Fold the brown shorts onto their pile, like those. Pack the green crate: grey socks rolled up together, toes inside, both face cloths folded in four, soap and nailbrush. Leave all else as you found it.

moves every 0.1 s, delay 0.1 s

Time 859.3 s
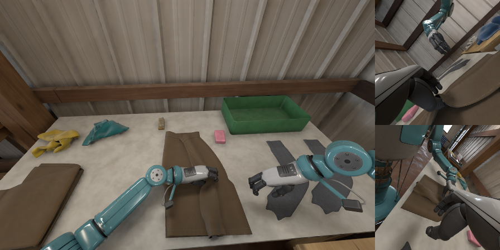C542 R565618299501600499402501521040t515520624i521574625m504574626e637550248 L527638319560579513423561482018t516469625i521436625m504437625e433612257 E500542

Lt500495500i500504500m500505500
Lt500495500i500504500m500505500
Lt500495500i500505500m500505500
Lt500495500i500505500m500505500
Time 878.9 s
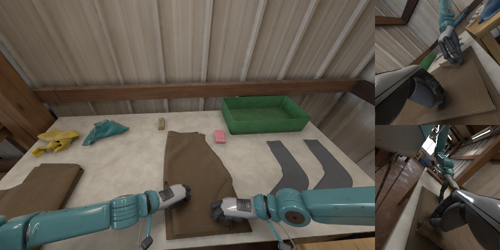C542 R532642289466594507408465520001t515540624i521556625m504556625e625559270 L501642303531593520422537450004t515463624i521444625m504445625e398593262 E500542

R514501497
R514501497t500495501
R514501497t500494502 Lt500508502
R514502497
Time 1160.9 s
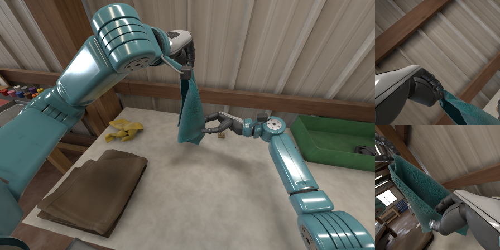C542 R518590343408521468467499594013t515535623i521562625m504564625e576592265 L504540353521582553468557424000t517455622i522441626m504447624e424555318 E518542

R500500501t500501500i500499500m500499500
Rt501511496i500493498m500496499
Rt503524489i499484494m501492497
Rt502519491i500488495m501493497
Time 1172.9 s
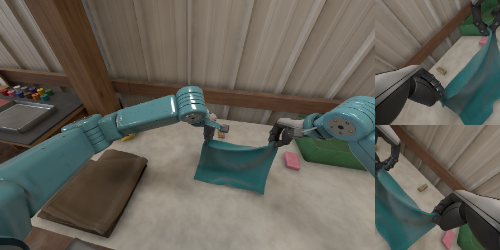C542 R577597330491600496505505600000t515547621i523556625m504555624e615577250 L523601342506599492460495408000t516456623i522441625m504447624e439572317 E518542

R504512516 L504513516
R504513516 L504513516
R504513516 L503513516
R503512516 L503512516
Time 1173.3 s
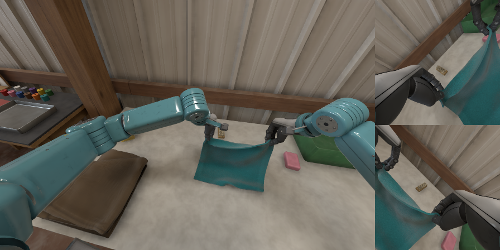C542 R579602337491600496505505600000t515547621i523556625m504555624e612578253 L525607349505599491461494408000t516456623i522441625m504447624e442573316 E518542

R503512516 L504512516
R504512516 L504512516501500499500
R504512516501501500500 L504512516502500499500
R504511517502501499500 L503512516502500499500
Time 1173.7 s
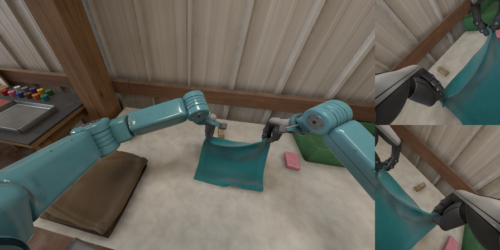C542 R581607343491600496505505600000t515547621i523556625m504555624e609579256 L527612356506599492461495408000t516456623i522441625m504447624e444574316 E518542

R504511517504500499500 L503512516503500499500
R504511516505500500500 L503511516504500498500
R503511514504500500500 L504510515504500498500
R503509513503500500500 L503508513504500499500
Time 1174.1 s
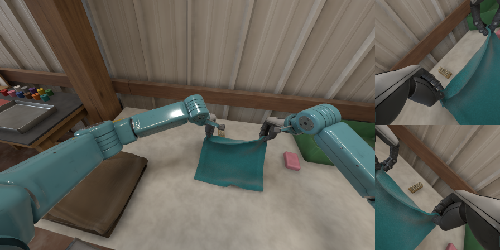C542 R582612350491600501505499600000t515547621i523556625m504555624e606580258 L528617362508600497460500408000t516456623i522441625m504447624e446576315 E518542

R503506509503500500500 L502506509
R502503505 L501504505502500499500
R500502502 L500502502
L500500501
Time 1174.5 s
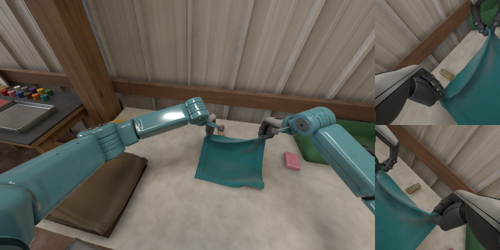C542 R583614353491600504505497600000t515547621i523556625m504555624e605580258 L529619365509600499460503408000t516456623i522441625m504447624e446576315 E518542

hold
hold
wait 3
R500500498501500500500 L499501499501499500500
R500501496503500499500 L499501497502499499500
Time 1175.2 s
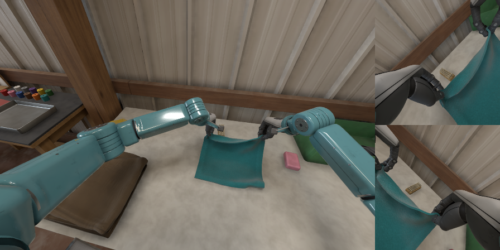C542 R583614353491600504505497600000t515547621i523556625m504555624e605581258 L529618365509600500460503408000t516456623i522441625m504447624e446576315 E518542

R500503492506500499500 L498502494505499498500
R499505488508501499500 L497503491507499498500
R498506484509501499500 L496504489509499497500
R498507482510501499500e512513472 L495505488510499497500
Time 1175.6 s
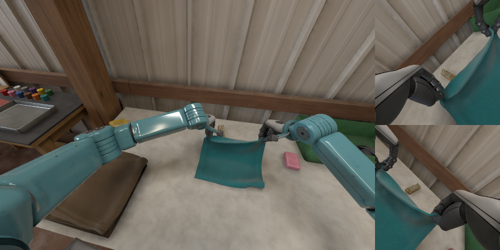C542 R582615350493599513506487599000t515547621i523556625m504555624e608586250 L528620363512599508462512408000t516456623i522441625m504447624e442580313 E518542

R497507482511501499500 L495505487510499497500
R497508482510501498500 L496506486510499497500
R497509483509501498500 L496507486509499497500
R497510484508501499500 L496508486508498498500
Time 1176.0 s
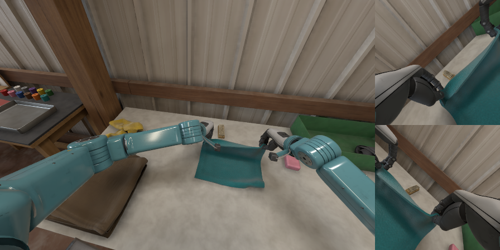C542 R581618344495596526507474596000t515547622i523556625m504555624e611590241 L526621358516597521464525410000t517456622i522441626m504447624e438584310 E518542

R497511484508501499500 L496508487508498498500
R497511484508501498500 L497509486508499498500
R497510484507501498500 L496510486507499499500
R497510484507501498500 L496510486507498499500i497526488e495509491
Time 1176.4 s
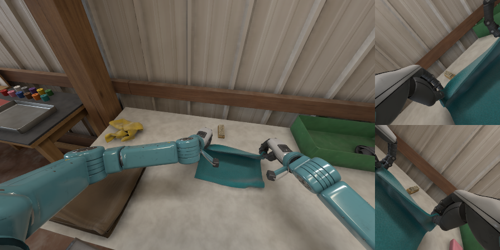C542 R580622336498592539507461592000t515547622i523556625m504555624e611597229 L525625352519592533467538413000t517455622i522441626m504447624e434591304 E518542

R497511484507502499500 L496509487507498498500
R497512484507502499500 L496510487507499498500
R496512485507502498500 L496510487507499499500
R497512486506501498500 L497510487506498499500t503470483
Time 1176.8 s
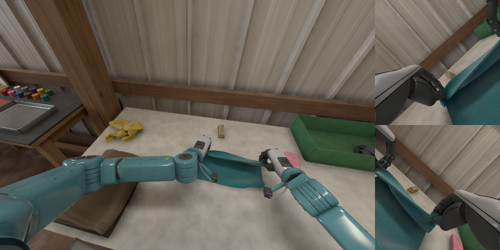C542 R579627330501588548509452587000t515547622i523556625m504555624e607602219 L523629347520588543470547417000t517455622i523441626m504447624e432595300 E518542

R497512486505501499500 L497511487505498499500
R497512486504502499500 L497512488505498500500m501510495
R497513486504502498500 L497511488505498500500
R497513487504502498500 L497511488504498499500
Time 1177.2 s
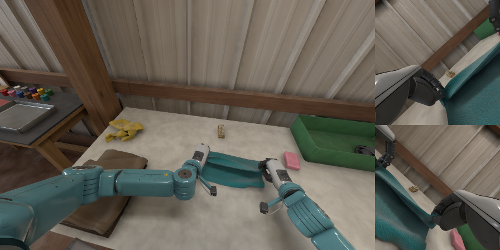C542 R577632325504584554509446584000t515547622i523556625m504555624e602606210 L522633342520584550473554420000t517455622i523441626m505447624e432600295 E518542

R498513487504502499500 L497512488504499499500
R498513487504502499500e485508481 L497511488504499500500
R497512488504501499500e485507482 L497510489504498500500
R498510489504501499500e485506485 L497509491503498500500
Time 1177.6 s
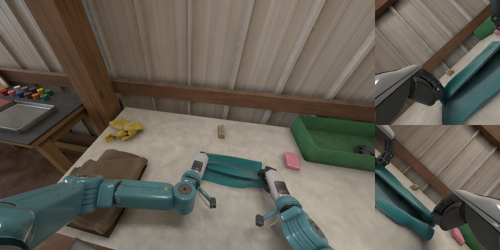C542 R576637319507581559510441580000t515547622i523556625m504555624e595610202 L521637337519581556475559423000t517455622i523441626m505447624e432603291 E518542

R498507492 L498507494502499500500
R499504495501501499500 L499504496
L499502498501500500500
Rt505527484
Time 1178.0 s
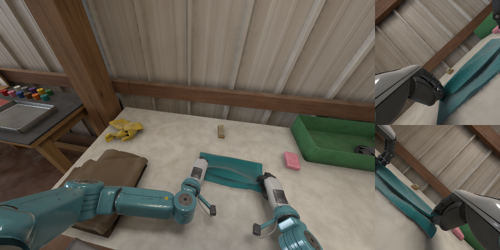C542 R575639316508579561511438578000t515547622i523556625m504555624e592611199 L520640335519579558476561424000t517455622i523441626m505447624e432604289 E518542

hold
hold
R500500500
R500501499 L499501499
R500501497 L499501497e500499502
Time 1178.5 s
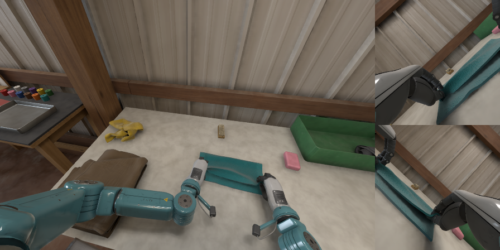C542 R575640316508579561511438578000t515547622i523556625m504555624e592611199 L520640334519579558476561425000t517455622i523441626m505447624e432605289 E518542

R500501495 L498501495
R499502494 L498501495
R499502494 L498502495
R499501496 L498501497
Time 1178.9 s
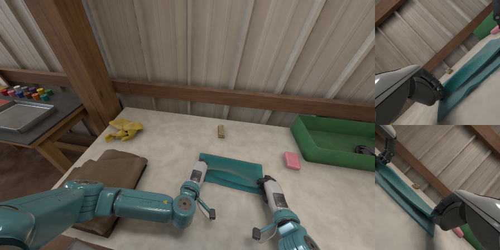C542 R575640314508579561511438578000t515547622i523556625m504555624e591611196 L520640332519579558476561425000t517455622i523441626m505447624e432605288 E518542

R500500498 L499501498
R500500499
L499500500
hold
hold
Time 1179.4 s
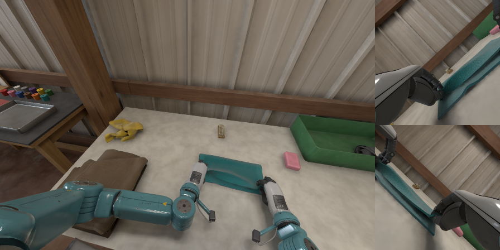C542 R575640313508579561511438578000t515547622i523556625m504555624e590611196 L519640331519579558476561425000t517455622i523441626m505447624e432605288 E518542

hold
R501499501t504524487i497479490m501491496 L500500501t502473485i496524489m500509495
R501498502t502511495i497488495m500495498 L500499502t500487494i497515494m500503498
R501498502t501493501i499500499m500502500 L500498503t498505500i497503498m499496500
R501498502t501488503i500502500m500503501 L500498503t497509502i497501500m500495501
R501498503t501483503i499506500m501508501 L500498503t497515502i498498499m500490501
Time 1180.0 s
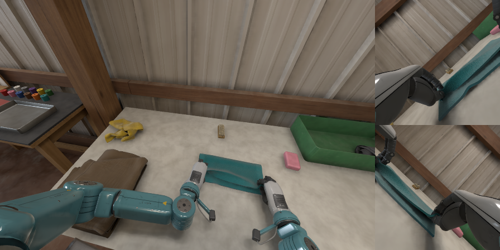C542 R575640314508579561511438578000t515545622i522558625m503555624e591611196 L520640332519579558476561425000t517457622i522440626m504445624e432604289 E518542

R500498503i499502500m501506501 L501498502i499499500m500493501
R500498502t499485501i499505500m501510501 L501498502t498513501i500495500m500494501
R500498502t499495500i499504499m501509501 L501499502t500504500m500497500
Rt499500500 L501499501t501500500m500499500
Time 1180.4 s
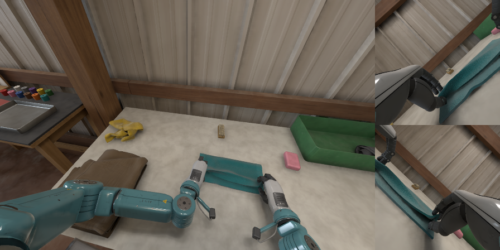C542 R575639315508579561511438578022t515527625i522566626m504563625e592611197 L520639333519579558476561425021t514473625i521438626m504436626e432604289 E518542

Rt500502500i499501499m501506501 Lt501499500i500498500m500499500
R500500498i499498499 L500500498m500499500
R499500495 L499500495
R498500490t501505499i499497499m500501500 L497500490
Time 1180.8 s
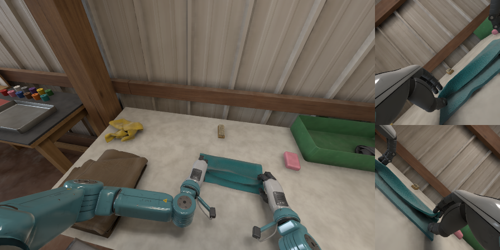C542 R575639315508579561511438578026t515528625i521570625m505568625e592611197 L520639333519579558476561425022t515472625i521435626m504435625e432604289 E518542

R498499486t501511497i499493498m500498499 L495499486
R498498482t501516496i499489498m500495499 L493498483
R499497480t501515495i499489497m500496499 L492497482t500502500i500498500m500498500e493500496
R503493483498497500500t500502499i500496499m500502500 L490492487498501501500t500508500i500492500m500492500
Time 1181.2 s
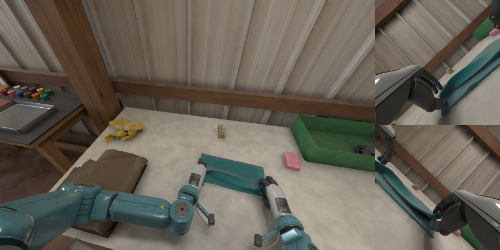C542 R574638308508579561511438578008t516540622i521564624m504562623e591609190 L517638327519579558476561425022t515472625i521435626m504435625e429605286 E518542

R508488488496495500500t499484503i500508501m500512502 L488487493497501502500t500508500i500491500m500491500
R511486493494494500500t499474503i500515501m500517502 L487484499496501502500t500506500m500494500
R511485494493493500500t499476503i499514501m500516502 L487483501496501501500
R512484495494493499500i499509500m500513501 L486483502496502501500
